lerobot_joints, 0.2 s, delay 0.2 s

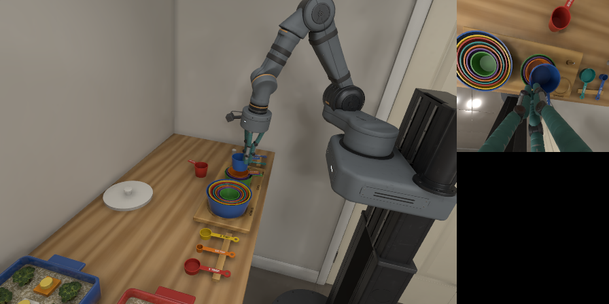R joints 61 -80 26 132 -20 23 154, 420 -62 145, 7 -7 -100, 80 -59 10, 6. Torso joints 903. Base. Camera 315 812 608, 18 -88 -45, -97 -24 9
{"j1.pos": 60.6, "j2.pos": -80.4, "j3.pos": 26.5, "j4.pos": 131.7, "j5.pos": -20.4, "j6.pos": 23.0, "j7.pos": 154.2, "grip.pos": 5, "t1.pos": 903.4, "forward.pos": 0.0, "left.pos": 0.0, "turn_left.pos": 0.0}

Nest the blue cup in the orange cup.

{"j1.pos": 61.9, "j2.pos": -81.3, "j3.pos": 33.5, "j4.pos": 130.6, "j5.pos": -21.3, "j6.pos": 16.4, "j7.pos": 157.1, "grip.pos": 0, "t1.pos": 903.4, "forward.pos": -0.1, "left.pos": 0.0, "turn_left.pos": 0.0}
